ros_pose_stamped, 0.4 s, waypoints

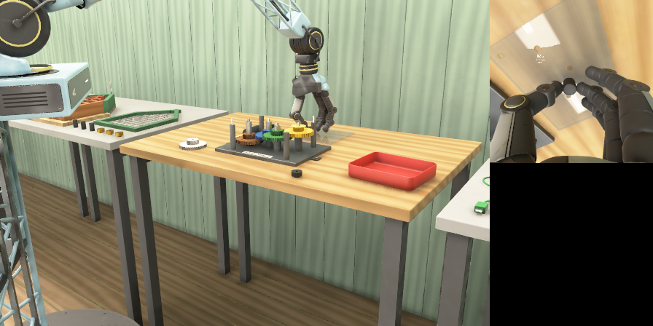R 848 336 34, 9 1 -100, 98 17 9, 21, tips 0 -26 175, 30 31 178, 0 18 179, -30 31 178. Base. Camera 354 -1092 387, 17 94 -30, 98 -19 -3
pose: {position: {x: 0.8480, y: 0.3360, z: 0.0340}, orientation: {x: 0.642, y: 0.765, z: 0.033, w: 0.029}}
gripper: {position: 0.0215}
thumb: {thumb_x: 0.0000, thumb_y: -0.0264, thumb_z: 0.1747}
index: {index_x: 0.0303, index_y: 0.0309, index_z: 0.1782}
middle: {middle_x: 0.0000, middle_y: 0.0184, middle_z: 0.1787}
ring: {ring_x: -0.0303, ring_y: 0.0309, ring_z: 0.1781}
base: {forward: 0.0000, left: 0.0000, turn_left: 0.000}

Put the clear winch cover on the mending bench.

pose: {position: {x: 0.8476, y: 0.3348, z: 0.0555}, orientation: {x: 0.641, y: 0.766, z: 0.030, w: 0.026}}
gripper: {position: 0.0296}
thumb: {thumb_x: 0.0000, thumb_y: -0.0304, thumb_z: 0.1745}
index: {index_x: 0.0303, index_y: 0.0344, index_z: 0.1782}
middle: {middle_x: 0.0000, middle_y: 0.0226, middle_z: 0.1787}
ring: {ring_x: -0.0303, ring_y: 0.0344, ring_z: 0.1781}
base: {forward: 0.0002, left: 0.0000, turn_left: 0.000}
